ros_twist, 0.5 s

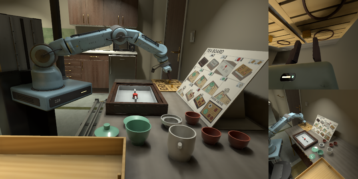R 578 576 869, 36 19 -91, -47 88 0, 35. Base. Camera 855 -548 1098, -42 86 -28, 89 45 3

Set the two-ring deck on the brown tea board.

twist: {linear: {x: 0.004, y: -0.002, z: -0.048}, angular: {x: 0.00, y: 0.00, z: 0.00}}
gripper: {position: 0.035}
cmd_vel: {linear: {x: 0.000, y: 0.000}, angular: {z: 0.000}}
